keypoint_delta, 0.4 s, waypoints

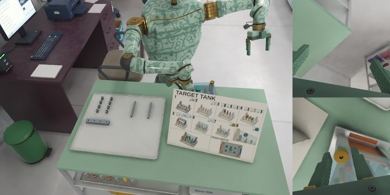R 131 943 874, 1 100 2, -48 -1 88, 35. L 574 824 1088, 10 92 -37, 96 0 28, 110. Base. Camera 1056, -6 73 68, 100 8 0

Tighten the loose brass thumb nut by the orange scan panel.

R500500501502501501497501498 B500500500
